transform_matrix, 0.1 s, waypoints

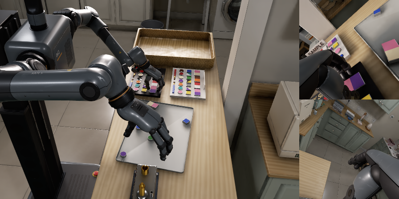R 503 -486 451, 0 0 -100, 94 -35 0, 96, tips 17 -13 122, 29 106 123, 6 107 125, -18 107 121. L 486 297 31, -3 1 -100, -100 9 3, 39, tips 17 -18 124, 26 -75 124, 6 -74 124, -13 -42 58. Base. Camera 534 -1025 1033, -4 77 -63, 100 7 2
right matrix: 0.348 0.938 0.003 0.503 0.938 -0.348 -0.001 -0.486 0.000 0.003 -1.000 0.451; gripper: 0.096; thumb: 0.017 -0.013 0.122; index: 0.029 0.106 0.123; middle: 0.006 0.107 0.125; ring: -0.018 0.107 0.121
left matrix: -0.088 -0.996 -0.029 0.486 -0.996 0.088 0.005 0.297 -0.003 0.029 -1.000 0.031; gripper: 0.039; thumb: 0.017 -0.018 0.124; index: 0.026 -0.075 0.124; middle: 0.006 -0.074 0.124; ring: -0.013 -0.042 0.058
base: 0.000 0.000 0.000

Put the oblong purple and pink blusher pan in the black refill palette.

right matrix: 0.348 0.938 0.003 0.502 0.938 -0.348 -0.001 -0.485 0.000 0.003 -1.000 0.451
left matrix: -0.087 -0.996 -0.030 0.486 -0.996 0.087 -0.007 0.297 0.010 0.030 -1.000 0.039; gripper: 0.040; index: 0.026 -0.076 0.124; ring: -0.013 -0.041 0.059
